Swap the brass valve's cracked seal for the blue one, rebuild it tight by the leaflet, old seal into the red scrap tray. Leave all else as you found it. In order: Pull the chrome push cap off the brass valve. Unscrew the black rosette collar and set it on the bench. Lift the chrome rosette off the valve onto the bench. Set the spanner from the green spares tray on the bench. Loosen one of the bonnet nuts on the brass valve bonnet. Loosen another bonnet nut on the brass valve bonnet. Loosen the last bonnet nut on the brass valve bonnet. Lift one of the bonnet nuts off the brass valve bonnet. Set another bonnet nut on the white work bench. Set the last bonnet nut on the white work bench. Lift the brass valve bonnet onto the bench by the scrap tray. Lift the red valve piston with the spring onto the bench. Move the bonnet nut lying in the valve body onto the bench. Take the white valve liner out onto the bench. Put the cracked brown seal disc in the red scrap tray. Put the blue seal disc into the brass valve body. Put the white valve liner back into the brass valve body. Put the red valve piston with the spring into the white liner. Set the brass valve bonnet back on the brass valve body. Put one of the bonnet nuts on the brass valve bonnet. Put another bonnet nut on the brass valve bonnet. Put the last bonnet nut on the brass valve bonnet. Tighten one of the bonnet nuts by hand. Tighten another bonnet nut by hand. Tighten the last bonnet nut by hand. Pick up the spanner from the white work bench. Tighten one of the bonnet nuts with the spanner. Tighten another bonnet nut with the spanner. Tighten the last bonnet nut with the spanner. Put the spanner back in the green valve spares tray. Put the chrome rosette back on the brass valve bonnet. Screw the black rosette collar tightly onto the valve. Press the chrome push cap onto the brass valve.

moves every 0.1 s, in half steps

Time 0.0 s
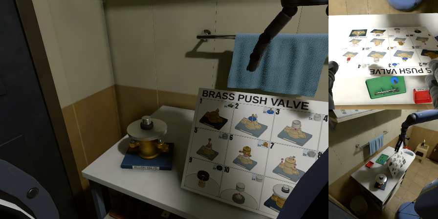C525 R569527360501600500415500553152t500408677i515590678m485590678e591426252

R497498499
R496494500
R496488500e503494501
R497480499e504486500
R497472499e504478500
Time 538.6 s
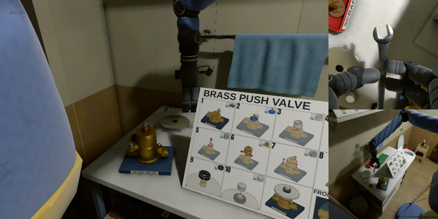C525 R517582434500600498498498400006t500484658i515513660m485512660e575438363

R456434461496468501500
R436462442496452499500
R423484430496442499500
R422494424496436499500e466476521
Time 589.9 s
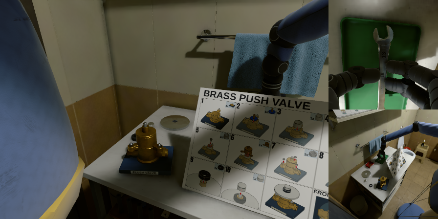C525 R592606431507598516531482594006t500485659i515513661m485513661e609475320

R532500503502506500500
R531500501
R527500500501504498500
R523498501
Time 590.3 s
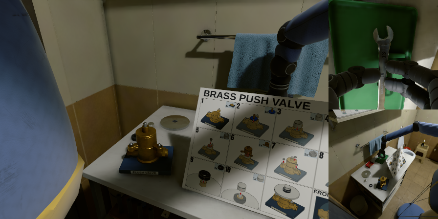C525 R598607431509598517534482592006t500485659i515513661m485513661e609475320

R513498501500502500500
R502496500
hold
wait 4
R496494499
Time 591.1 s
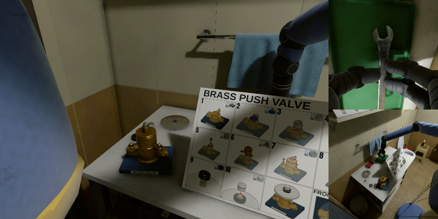C525 R600607431508598516534482592006t500485659i515513661m485513661e609475320

hold
hold
hold
R500506500
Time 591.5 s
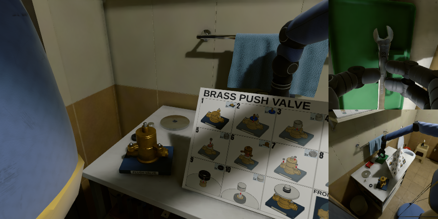C525 R600607432508598516534482592006t500485659i515513661m485513661e609475320

R500514502498500500500t500504498
R501518504
R501518504498502500500m500495497
R500514502
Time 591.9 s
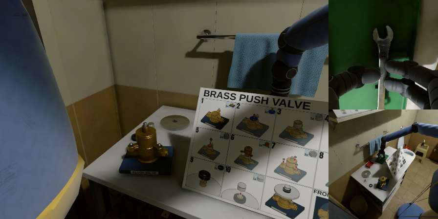C525 R600612432508599515535484592006t500484659i515513661m485513661e607477322

R500508502500500500500t500503498i500497498m500496498
Rt500501499i500499499m500499499
Rt500499500i500501500m500501500
Rt500498500i500503500m500502500
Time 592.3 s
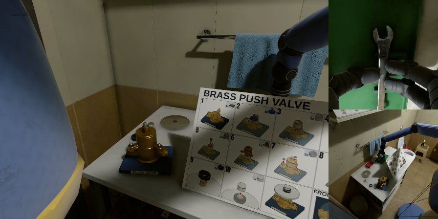C525 R601613433507599515535484592007t500484659i515513661m485513660e607478323

Rt500496500i500504500m500504500
Rt500494500i500507500m500507500
Rt500496500
hold
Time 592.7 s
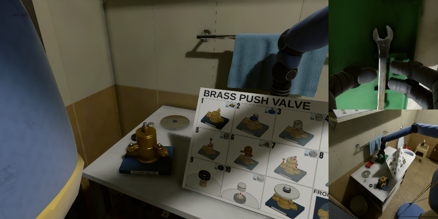C525 R601613433507599515535484592019t500478659i515520661m485520661e607478323

hold
hold
Ri500500499
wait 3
R495492497
R495484497
R494476493
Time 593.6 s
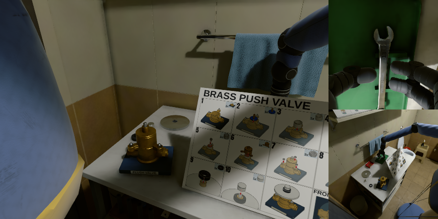C525 R600612432508599515535484592020t500478659i515520660m485520661e607478322

R494470491e505486497
R494472491e504486499
R494478493
R497490495
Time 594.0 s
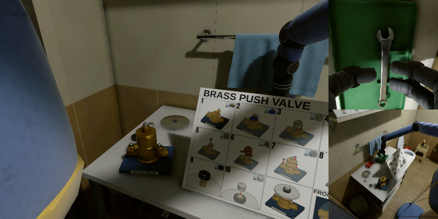C525 R600607431508599515535483592020t500478659i515520660m485520661e609474320

R497494497
hold
R498496499
R496496499t500496500i500504500m500504499
R490496500t500488500i500513500m500512499
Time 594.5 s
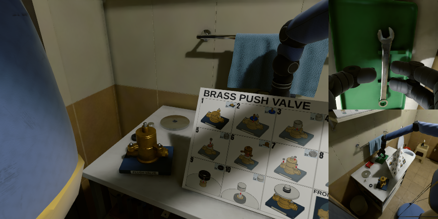C525 R599607431508599515535484592021t500477659i515521660m485521660e609474320

R482496502t500484505i500520510m500520509
R476496504t500481515i500523518m500523518
R472494505t500473517i500526516m500527516
R472494505t500471511i500526508m500526508
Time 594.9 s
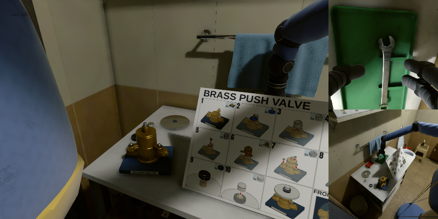C525 R595606431508599515535484592073t500453673i515549676m485549676e608475321

R472494505t500471504i500526502m500526502
R472496505t500473500i500525500m500521500
R470496505t500481500i500518500m500520500
R470496503t500491499i500511499
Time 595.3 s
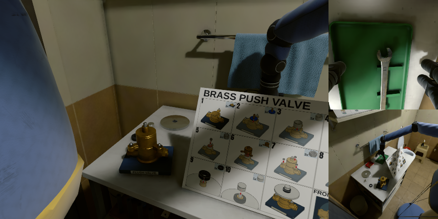C525 R589606433508599515535483592138t500418677i515580679m485578679e607475323

R470494503t500494499e490500517
R468494506
R467492510t500498500
R467492510t500501500
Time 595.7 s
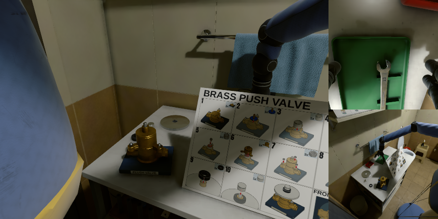C525 R583605434508599515535483592149t500413676i515584678m485585678e605475326

R466492512
R464492511
R464492511498500500500
R462492511e482498527
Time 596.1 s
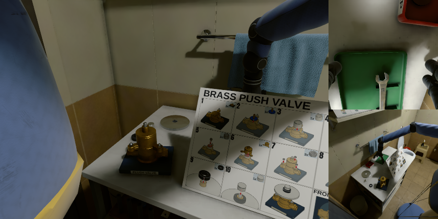C525 R576604437507599514535484592148t500414676i515584678m485585678e603476330

R460492512
R460490514
R458488514
R458490514
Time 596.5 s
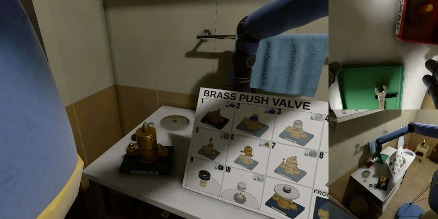C525 R567603440507599514535484592148t500414676i515584678m485585678e599475335

R460492512498500500500
R460492512
R458490514
R458490514e478500526
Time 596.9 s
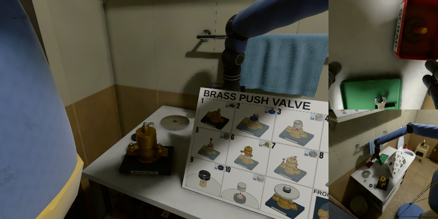C525 R559602443507599513535485592148t500414676i515584678m485585678e595476340

R456490515e478498526
R458490514
R456492513498500500500
R456494515
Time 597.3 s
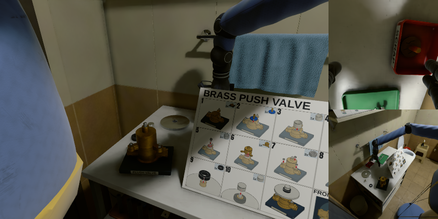C525 R550600447507599513535486592148t500414676i515584678m485585678e591476345

R458494514
R458496514498500500500
R460496514
R460498514498500500500e470504528
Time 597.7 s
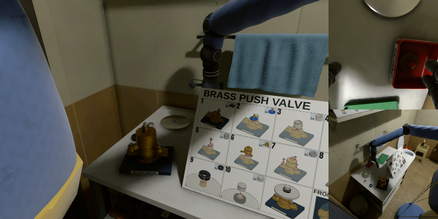C525 R541600450506599511535487593148t500414676i515584678m485585678e585477351

R460498514499500502500e470504528
R460498514497500503500e468506528
R460500514e466508529
R459498516498500500500
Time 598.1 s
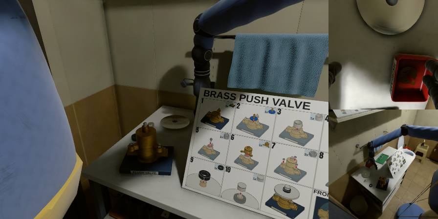C525 R533601454505599509536490593148t500414676i515584678m485585678e579478356

R455498517498500500500
R452498516498500500500
R452500516496498501500
R453500518
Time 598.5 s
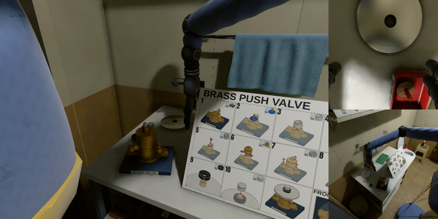C525 R523601457504600507535492593148t500414676i515584678m485585678e571479362

R453500518498500500500
R453504520497500503500e450506533
R456508523495500503500
R461510524496500501500
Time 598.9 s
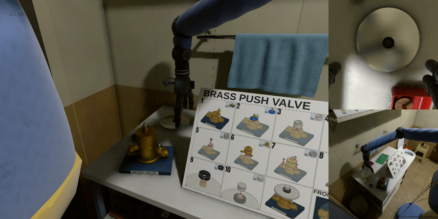C525 R514602462502600504535496593148t500414676i515584678m485585678e561480369

R466512521496500501500
R471512517
R477508516498500500500
R485502508
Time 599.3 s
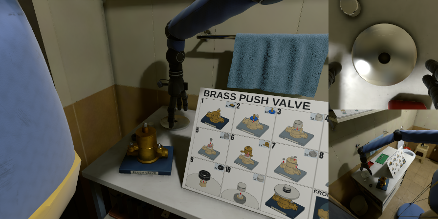C525 R508606467501600501535499594148t500414676i515584678m485585678e552483374

hold
hold
R493500504500500500500
R486504510498500500500
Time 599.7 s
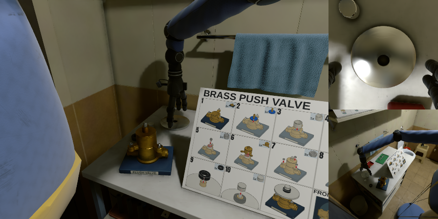C525 R507606467501600501535499594148t500414676i515584678m485585678e550483374

hold
R494498501500500500500
hold
hold
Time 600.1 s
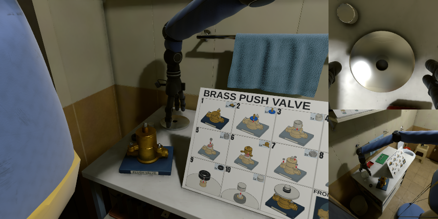C525 R505607468500600500535500594148t500414676i515584678m485585678e548483375

hold
hold
R497508497
R496520493
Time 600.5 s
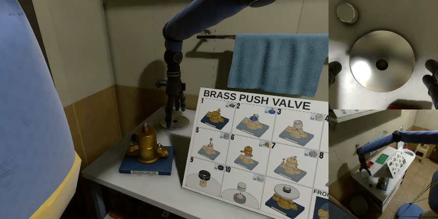C525 R505607468500600500535500594148t500414676i515584678m485585678e548484375

R497522495
R497520497
R497516497
R497514497
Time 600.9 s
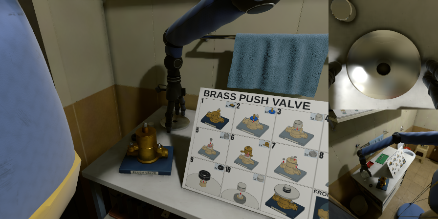C525 R505613467500600500535500594148t500414676i515584678m485585678e547487375

hold
R498502499t500505500i500495500m500497499
Rt500513500i500487500m500489499
Rm500488500
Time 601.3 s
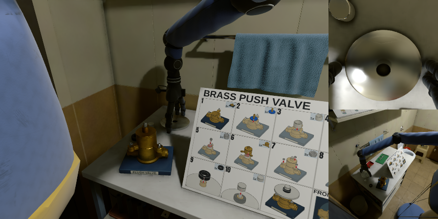C525 R505613468500600500535500593142t500417676i515581677m485582678e547487375

Rt500511501i500487501m500487501
Ri500493501m500493501
Rt500496501i500498501m500493501
Rt500501502i500494501m500495501
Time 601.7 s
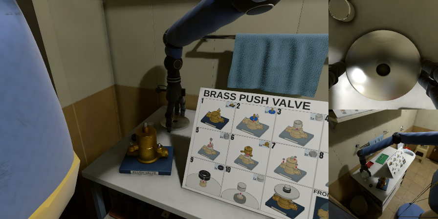C525 R505613468500600501535499593131t500421676i515574677m485574677e547487375

Rt500509503i500489502m500490502
Rt500519503i500484502m500486502
Rt500520503i500484502m500485502
Rt500521502i500482501m500484501
Rt500521502m500483502
R497504497
R497496497
R497486497
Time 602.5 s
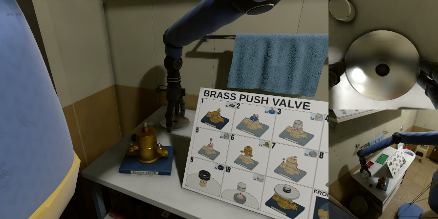C525 R505613468500600500535500594127t500423677i515572678m485572678e547487375

R497470497
R498458499e503476505
R498468499
hold
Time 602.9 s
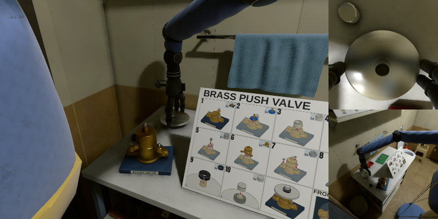C525 R505607467500600500535500594127t500422677i515572677m485572678e549483375

hold
hold
hold
R497484495500498500500
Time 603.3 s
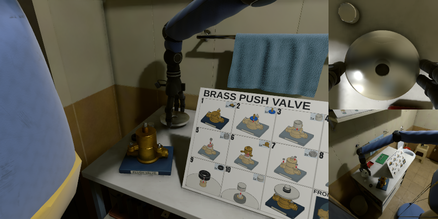C525 R505607467500600500535500594127t500422677i515572677m485572678e549483375

R493468489500494500500
R491442482500490500500
R485420473500486498500
R484402467500482498500e532444494
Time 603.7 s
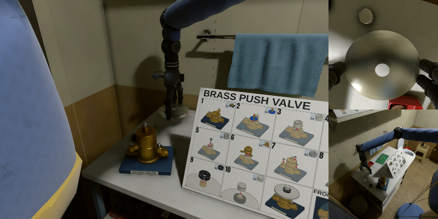C525 R503593463501600501527499596127t500422677i515572677m485572678e555477373

R481394464498478499500e526434498
R479398458498478499500e523412501
R475412447498478500500e519386503
R467440426496478501500
